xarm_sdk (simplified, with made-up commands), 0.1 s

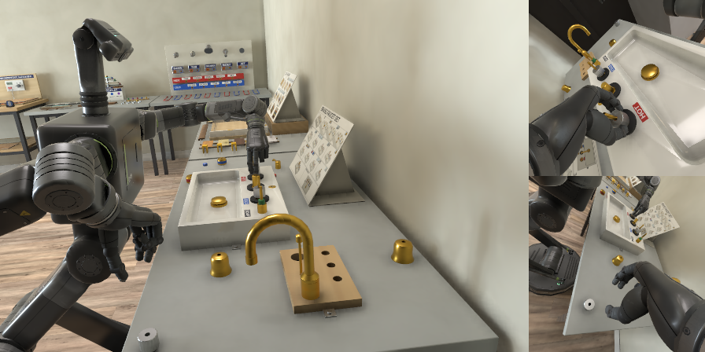R 177 -422 178, 1 1 -100, 39 92 1, 42, tips 15 18 124, 24 76 125, 6 76 125, -10 40 66, -22 39 60. L 427 251 110, 0 1 -100, 8 100 1, 28, tips 17 -25 124, 25 -67 125, 6 -69 125, -9 -41 57, -21 -40 52. Base. Camera 367 -1003 519, 7 94 -33, 99 -10 -6
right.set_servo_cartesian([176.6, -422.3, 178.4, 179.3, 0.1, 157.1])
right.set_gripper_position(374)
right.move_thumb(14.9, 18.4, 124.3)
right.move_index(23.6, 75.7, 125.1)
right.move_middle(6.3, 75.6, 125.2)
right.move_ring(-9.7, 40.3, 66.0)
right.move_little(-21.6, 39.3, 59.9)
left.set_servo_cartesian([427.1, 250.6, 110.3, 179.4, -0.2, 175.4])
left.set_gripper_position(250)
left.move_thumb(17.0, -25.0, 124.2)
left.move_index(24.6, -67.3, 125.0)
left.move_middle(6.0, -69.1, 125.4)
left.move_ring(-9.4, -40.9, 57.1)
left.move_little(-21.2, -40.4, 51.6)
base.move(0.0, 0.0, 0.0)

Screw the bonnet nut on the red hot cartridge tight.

right.set_servo_cartesian([176.6, -422.1, 178.3, 179.2, 0.1, 157.1])
right.set_gripper_position(373)
right.move_thumb(15.0, 18.5, 124.3)
right.move_index(23.5, 74.9, 125.2)
right.move_ring(-9.7, 40.4, 66.0)
right.move_little(-21.3, 39.4, 59.6)
left.set_servo_cartesian([429.1, 249.2, 110.6, 180.0, 0.0, 148.4])
left.set_gripper_position(113)
left.move_thumb(14.5, -34.5, 122.2)
left.move_index(23.5, -63.2, 124.0)
left.move_middle(6.0, -63.1, 123.8)
left.move_ring(-10.4, -41.8, 57.3)
left.move_little(-20.9, -40.3, 51.5)
base.move(0.1, 0.0, 0.0)
